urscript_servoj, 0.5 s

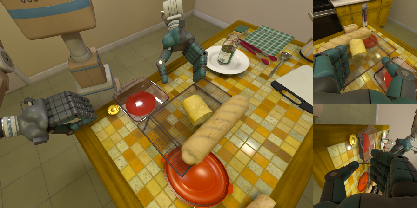R joints 45 3 55 67 -98 -87, 565 57 144, -24 83 -51, -15 49 86, 34, tips 0 -32 180, 43 28 184, 14 28 184, -14 28 184, -43 28 184. L joints -12 67 115 -129 32 -75, 542 445 194, 83 -17 -53, -20 -98 0, 106, tips 0 67 180, 43 -64 184, 14 -64 184, -14 -64 184, -43 -64 184. Torso joints 583. Camera 911 241 588, -56 14 -81, 30 95 -4
servoj([0.7904, 0.0562, 0.9560, 1.1750, -1.7155, -1.5167]) # right
rq_move(200) # right
set_thumb([0.000, -0.032, 0.180]) # right
set_index([0.043, 0.028, 0.184]) # right
set_middle([0.014, 0.028, 0.184]) # right
set_ring([-0.014, 0.028, 0.184]) # right
set_little([-0.043, 0.028, 0.184]) # right
servoj([-0.2084, 1.1613, 2.0085, -2.2562, 0.5499, -1.3008]) # left
rq_move(82) # left
set_thumb([0.000, 0.067, 0.180]) # left
set_index([0.043, -0.064, 0.184]) # left
set_middle([0.014, -0.064, 0.184]) # left
set_ring([-0.014, -0.064, 0.184]) # left
set_little([-0.043, -0.064, 0.184]) # left
set_torso([0.583])

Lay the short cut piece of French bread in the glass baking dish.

servoj([0.7875, 0.0556, 0.9620, 1.1753, -1.7174, -1.5141]) # right
set_middle([0.014, 0.028, 0.183]) # right
set_ring([-0.014, 0.028, 0.183]) # right
set_little([-0.043, 0.028, 0.183]) # right
servoj([0.1614, 0.8680, 2.0323, -2.5919, 1.3034, -1.3032]) # left
rq_move(81) # left
